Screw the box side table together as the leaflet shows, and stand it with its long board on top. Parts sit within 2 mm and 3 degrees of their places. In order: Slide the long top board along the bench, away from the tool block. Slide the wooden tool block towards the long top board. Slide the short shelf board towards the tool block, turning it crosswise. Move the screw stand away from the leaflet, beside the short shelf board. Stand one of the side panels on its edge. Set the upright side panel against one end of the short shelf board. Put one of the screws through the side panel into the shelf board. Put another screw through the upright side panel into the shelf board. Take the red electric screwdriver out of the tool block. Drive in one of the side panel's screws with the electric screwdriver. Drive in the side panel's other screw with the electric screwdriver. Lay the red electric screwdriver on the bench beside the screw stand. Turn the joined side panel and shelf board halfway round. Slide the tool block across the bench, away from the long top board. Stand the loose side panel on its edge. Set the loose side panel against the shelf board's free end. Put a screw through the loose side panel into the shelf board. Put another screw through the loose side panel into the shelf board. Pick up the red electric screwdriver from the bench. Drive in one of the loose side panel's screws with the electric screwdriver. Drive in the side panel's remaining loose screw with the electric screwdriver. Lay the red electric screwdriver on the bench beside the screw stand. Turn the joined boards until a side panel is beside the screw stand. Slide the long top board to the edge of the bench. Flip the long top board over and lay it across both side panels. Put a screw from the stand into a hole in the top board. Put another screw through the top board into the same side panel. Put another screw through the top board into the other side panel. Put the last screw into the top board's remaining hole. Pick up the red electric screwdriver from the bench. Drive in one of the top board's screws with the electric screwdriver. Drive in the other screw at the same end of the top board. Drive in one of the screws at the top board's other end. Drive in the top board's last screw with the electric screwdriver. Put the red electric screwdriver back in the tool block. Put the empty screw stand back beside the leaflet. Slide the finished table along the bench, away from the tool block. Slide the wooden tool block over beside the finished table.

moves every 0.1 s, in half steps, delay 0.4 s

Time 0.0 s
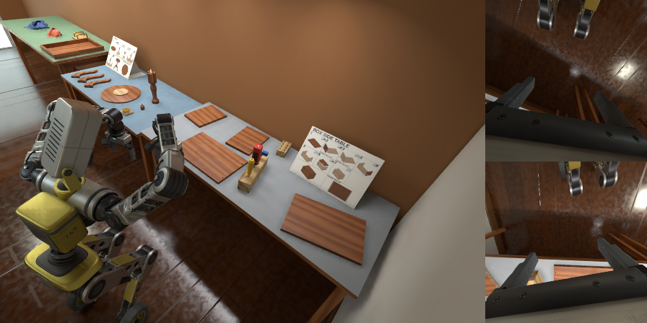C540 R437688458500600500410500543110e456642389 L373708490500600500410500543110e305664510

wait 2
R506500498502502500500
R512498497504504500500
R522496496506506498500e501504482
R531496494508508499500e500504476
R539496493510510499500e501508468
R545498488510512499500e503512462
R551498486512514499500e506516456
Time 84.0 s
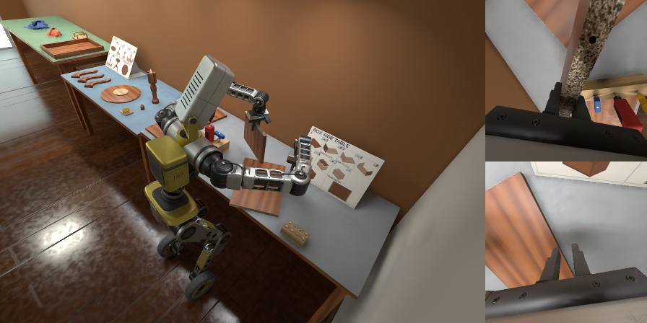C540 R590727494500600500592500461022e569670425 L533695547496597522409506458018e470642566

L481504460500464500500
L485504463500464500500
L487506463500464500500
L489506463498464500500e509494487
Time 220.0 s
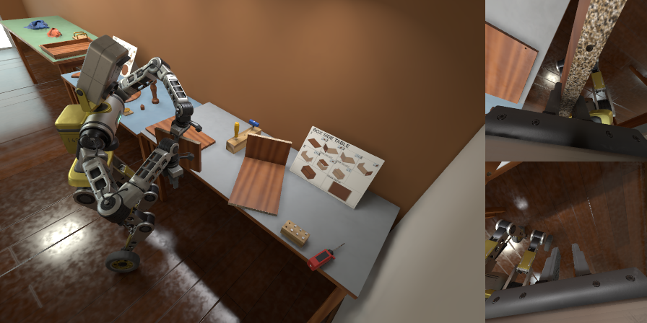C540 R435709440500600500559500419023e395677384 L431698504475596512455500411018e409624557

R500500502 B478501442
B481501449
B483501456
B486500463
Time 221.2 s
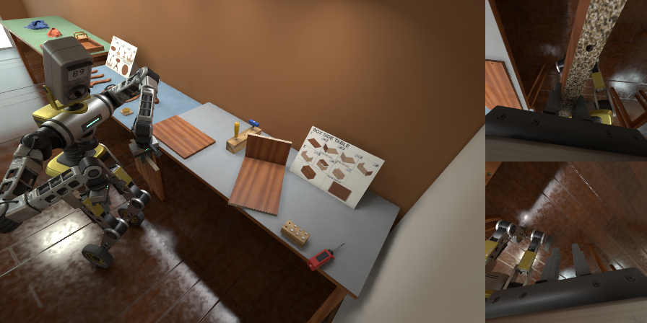C540 R383709411500600500524500403023e326677374 L404698472482596521424500435018e404624529

B536499483
B543499480
B550499477
B555499474
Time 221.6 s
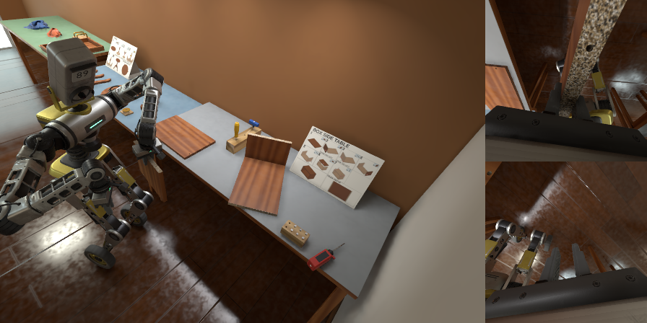C540 R389709407500600500522500402023e330677372 L412698467482596521423500437018e412624524

B560499472
B564498470
B567498469
B570498468
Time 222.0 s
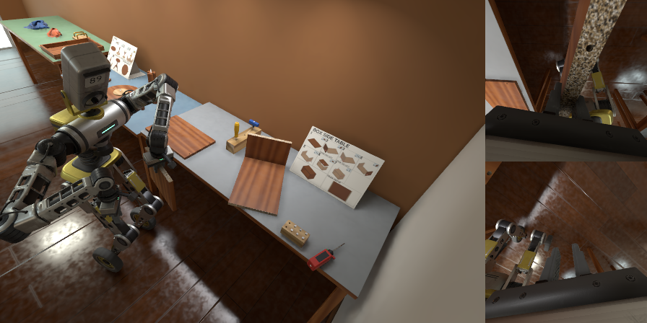C540 R402709396500600500515500401023e341677364 L429698454484596522418500442018e433624511

B571498467
B572498466
B572497466
R498500500 B571497467
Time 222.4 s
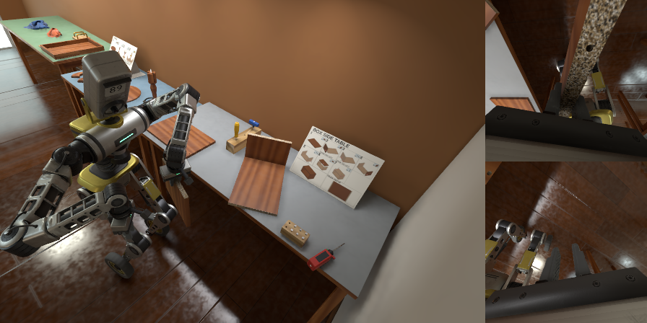C540 R418709379500600500506500400023e355677353 L450698434486596524413500450018e460624490

B569498468
L498496500 B566499469
B563499471
B558498473
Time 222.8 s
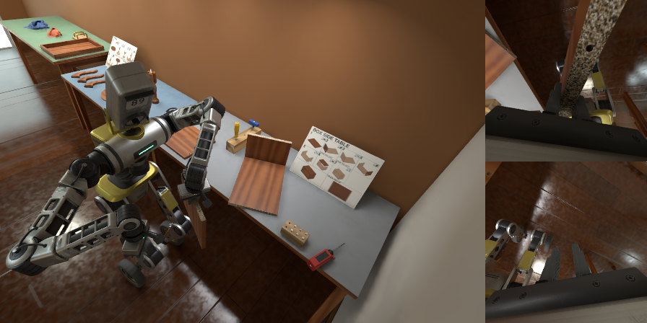C540 R434709358500600500496500400023e368677339 L472698410488596525409500459018e487624465

B553498475
B547499478
B541500481
B534500484
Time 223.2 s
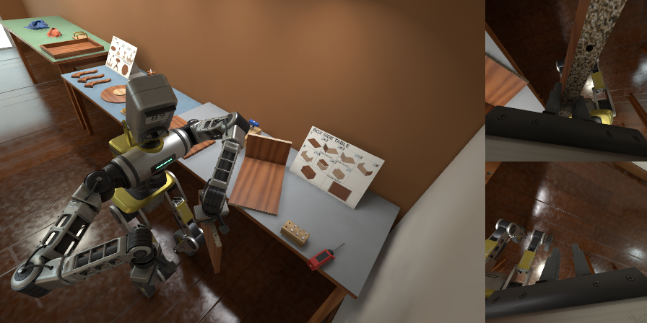C540 R447709339500600500487500401023e379677326 L489698388490596526406500467018e508624441

R500498500 L500496502 B527499487
B520499491
B512500495
R500500502
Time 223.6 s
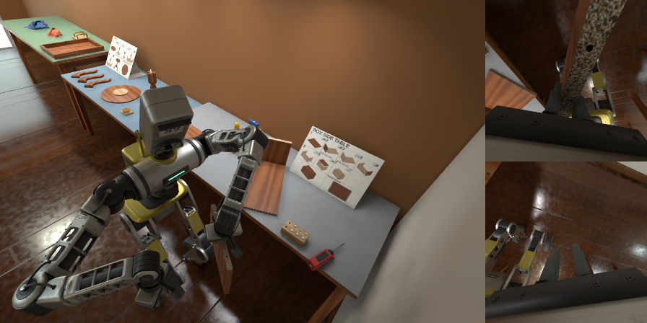C540 R454709326500600500481500402023e386677317 L499698372492596526404500473018e522624424

B500500506
B499500515
B500500525
L502496500500498500500 B500500534
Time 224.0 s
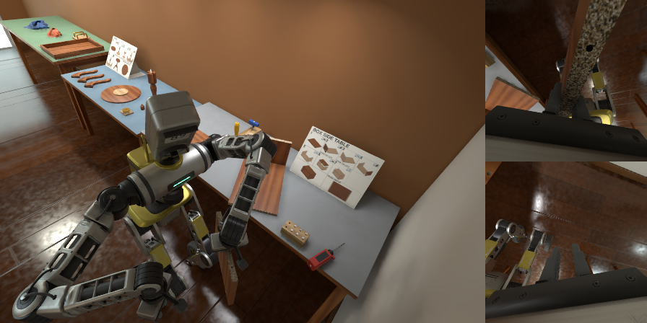C540 R456709321500600500479500402023e388677314 L502698367493596527403500475018e526624418

R502498502 B500500543
B500500551
B500500558
B500500564
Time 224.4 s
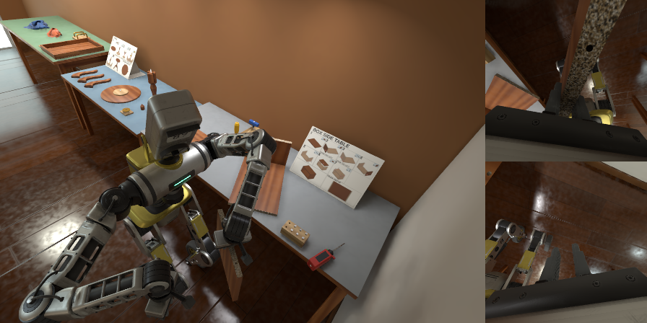C540 R463709323500600500486500401023e396677311 L506698372491596526405500468018e526624425

R500500500 L500498502 B500500570
B501500575
B501500578
L500496500 B500500581
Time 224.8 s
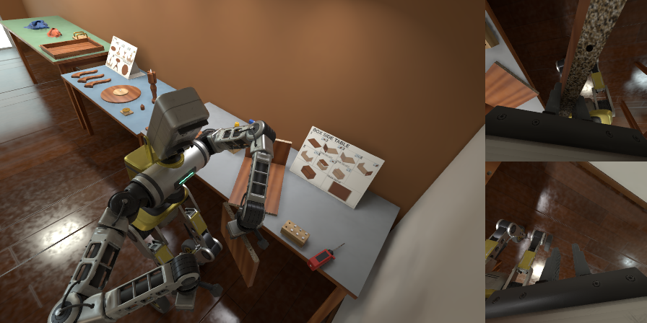C540 R482709329500600500503500400023e418677306 L515698384486596524412500452018e526624440

B499500582
R500500502 B500500583
B500500582
B500500579
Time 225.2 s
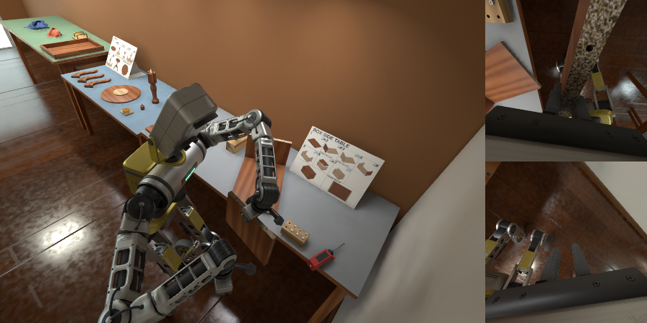C540 R505709342500600500526500403023e448677304 L525698403481596520426500433018e523624460

B500500576
B500500572
B500500567
B500500561
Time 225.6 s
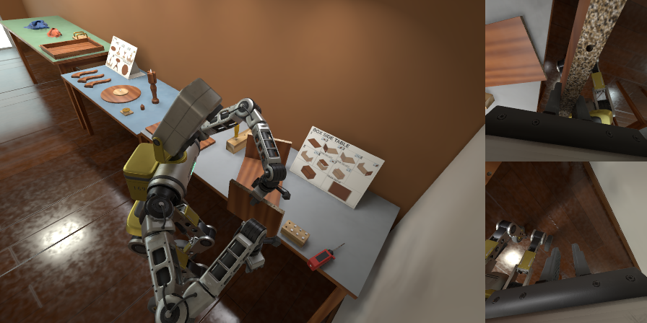C540 R525709361500600500549500413023e479677311 L530698425477596515444500417018e514624480

R498498498 B500500554
B500500546
L500496498 B500500537
B500500529
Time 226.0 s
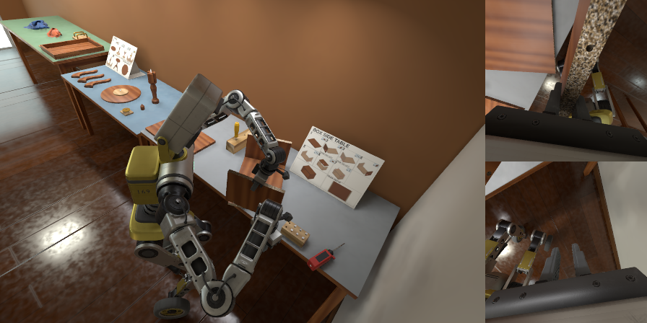C540 R538709381500600500565500424023e503677322 L529698444474596510462500407018e503624494

B500500520
B500500510
R498500498 L500496498
hold
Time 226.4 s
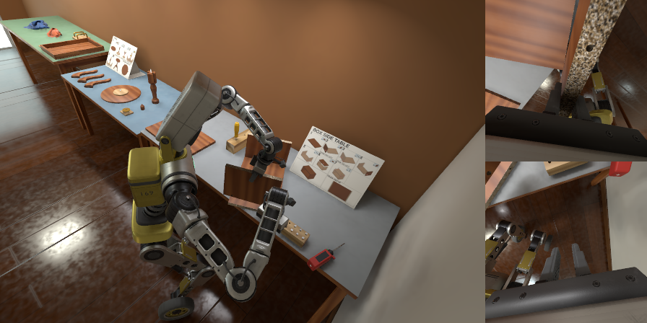C540 R543709392500600500574500432023e516677330 L527698455473596507474500404018e495624502

hold
R500500500
hold
hold
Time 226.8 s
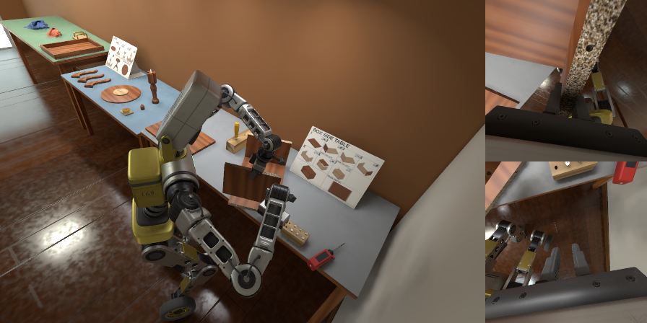C540 R544709394500600500575500434023e517677331 L527698456473596507475500403018e494624502

R527520518e517498517 L518536481
R553542538e531508535 L533572465
R567552546 L531578466
R565552545 L520558480
R563550545 L509530491
R565552545
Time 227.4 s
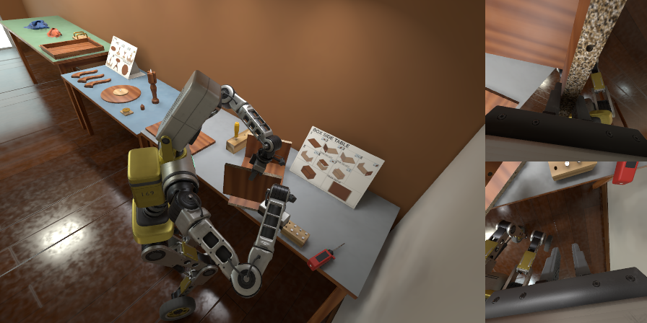C540 R547712397500600500575500434023e521678335 L529703453473596506475500403018e498629498

R567552546
R565550545
R565550545 L498496500
R561548543
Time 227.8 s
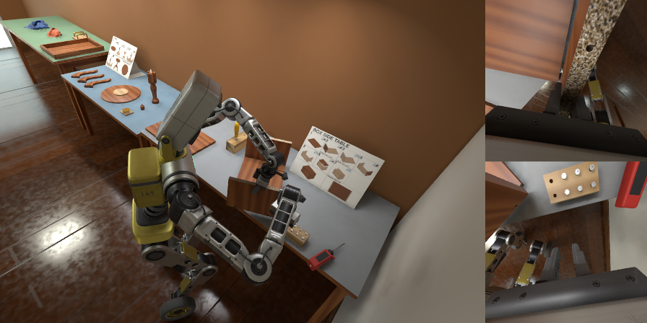C540 R561723406499600500575500434023e528683346 L533714449473596507475500403018e501635494

R538530527
hold
R502498502
hold
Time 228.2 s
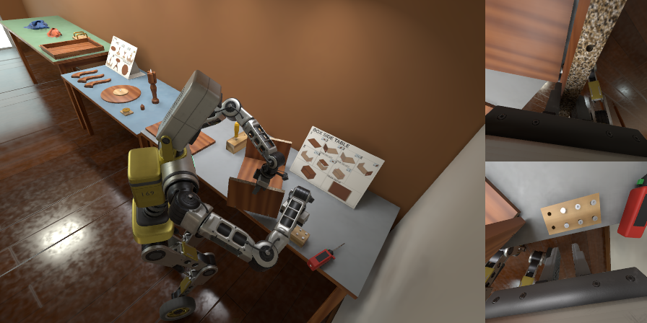C540 R575734416499600500575500434023e533687360 L533714449473596507475500403018e501635495

L500498500
L502510502500498500500
R500500498 L504520504
L503520506
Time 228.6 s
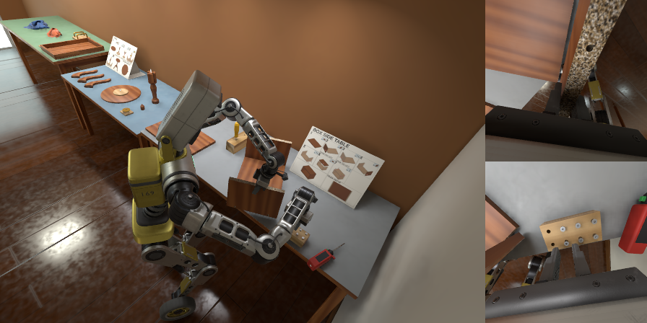C540 R578736418500600500575500434023e534687362 L533714449473596507475500403018e501635495

L502512506
L501504508
L501500508
hold
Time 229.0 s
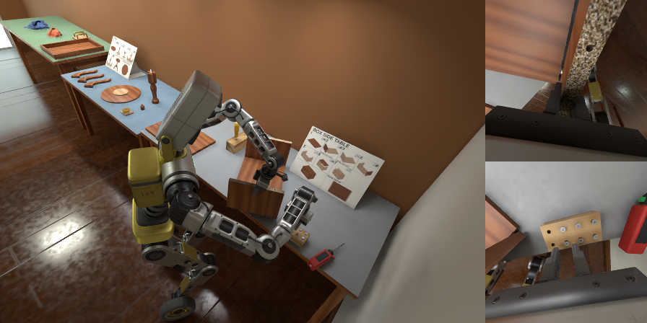C540 R579736418500600500575500434023e534687362 L533717450473596506476500403018e502636495

L500498502
L500500502
L500502502
hold
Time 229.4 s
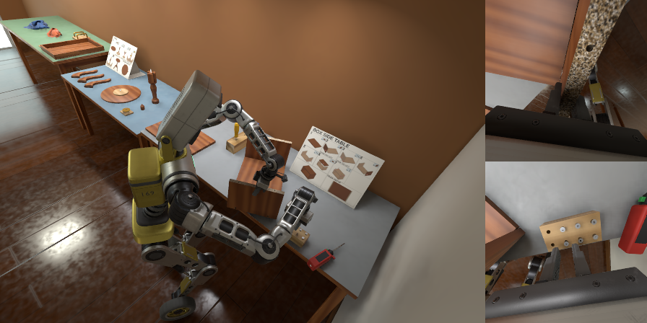C540 R579736418500600500575500434023e534687362 L534719452473596506476500403018e502637496

L502498500502500500500
hold
hold
R504516504500498500500
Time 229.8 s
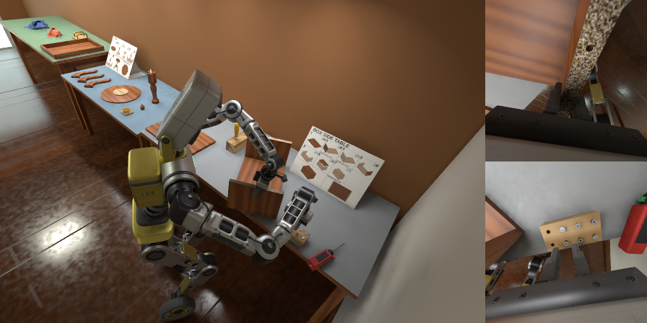C540 R579736418500600500575500434023e534687362 L534720452473596506476499403018e502638496

R507532507
R505540506
R504534502
R500522500
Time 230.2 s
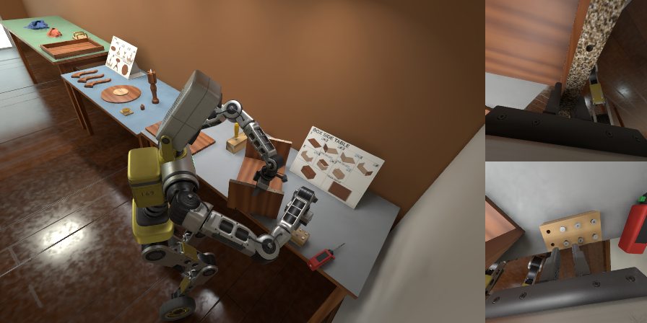C540 R579737418500600500575500434023e534687362 L534720452473596506476500403018e502638496

R500508500
hold
R500500500500500500497
hold
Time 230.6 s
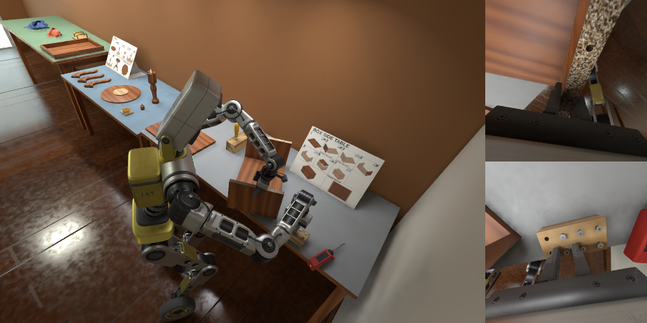C540 R580744419500600500576500435023e534690364 L534720452473596506476500403018e502638496

R500500500500500500497
hold
R500498500500500500497
hold
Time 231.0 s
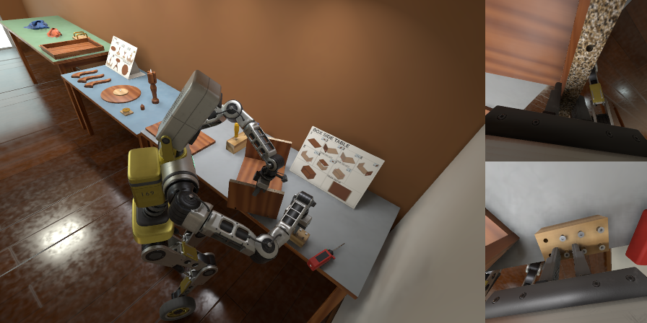C540 R580745419500600500576500435020e533690364 L534720452473596506476500403018e502638496

R500500500500500500497
hold
R500500500500500500497
hold
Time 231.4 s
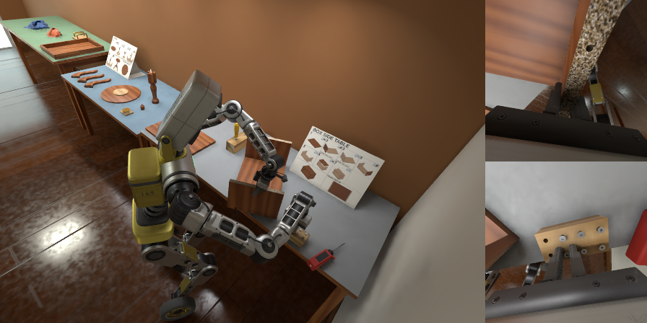C540 R580745419500600500576500435014e533690364 L534720452473596506476500403018e502638496

hold
hold
hold
hold
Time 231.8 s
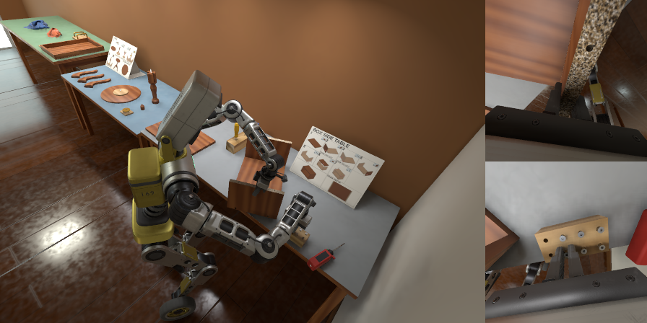C540 R580745419500600500576500435009e533690364 L534720452473596506476500403018e502638496

R500480500
R500458500
R498434502502498498500
R487424507508496499500
R462436519527490492500
R433462529545482484500
R412492525554478478500
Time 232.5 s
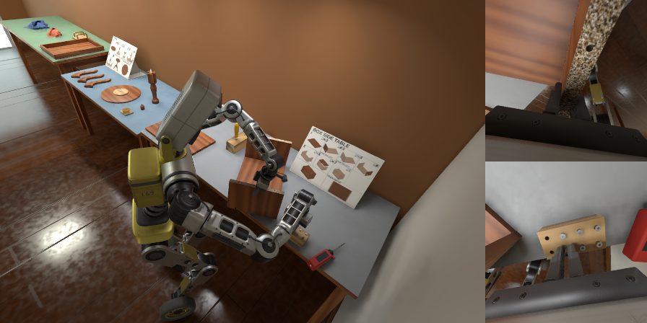C540 R580739419500600500576500435009e534687363 L534720452473596506476500403018e502638496

R402512518556478476500
R399526510554480474500
R401534506552482474500
R403542508550484474500
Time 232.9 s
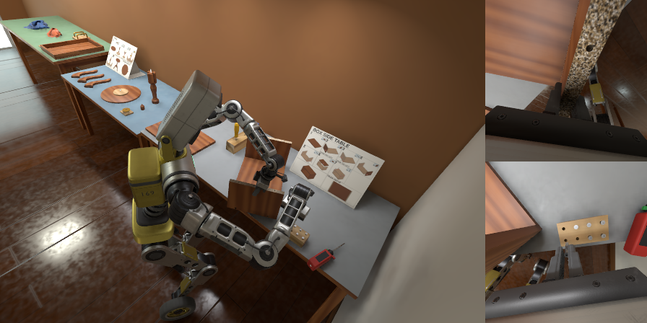C540 R570727423508597524582507443009e527688347 L534720452473596506476500403018e502638496

R407544508548486476500
R411542511548488478500
R419540513548490478500
R424536516544492479500
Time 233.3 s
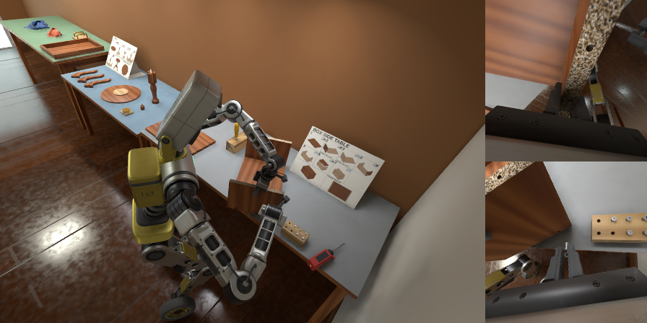C540 R549733426520578560590509458009e506689325 L534720452473596506476500403018e502638496

R432532517538492483500
R438530519535494485500
R436532527541494483500
R427536536550494482500e479578534
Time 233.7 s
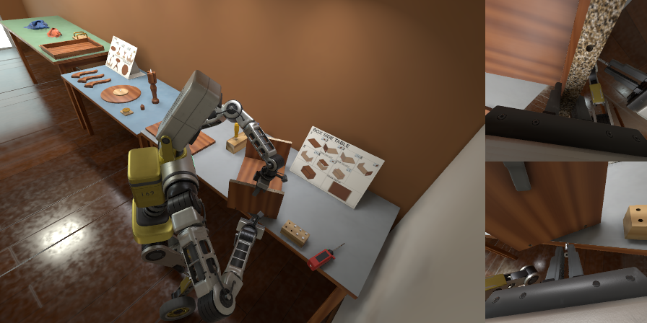C540 R531743428525549583595505468009e493690319 L534720452473596506476500403018e502638496

R438530541543496485500e496572544
R464516543529498490500
R485506531
R497502514504498498500
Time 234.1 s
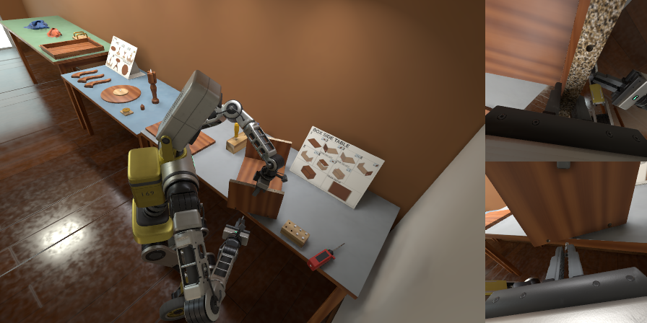C540 R517749433525519595597502474009e486704323 L534720452473596506476500403018e502638496

hold
hold
R502500504
R505502510e509506507
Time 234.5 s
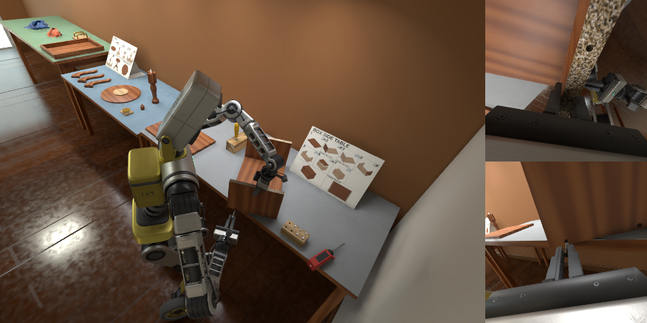C540 R510753441524500597597500476009e486712329 L534720452473596506476500403018e502638496

R507502517e513508511
R504500520e511508513
R504500522
R504500522
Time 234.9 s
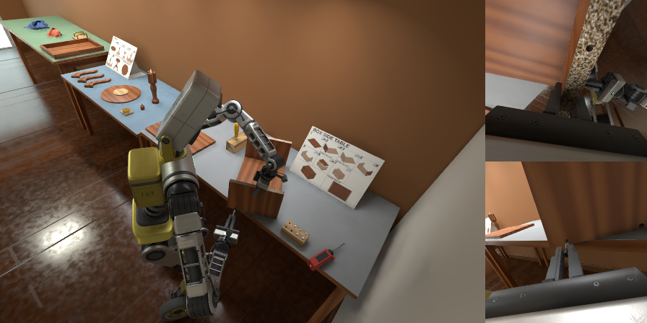C540 R510753441524500597597500476009e486712329 L534720452473596506476500403018e502638496

R505500518
R505500516
R503500510
R502500506500500500514
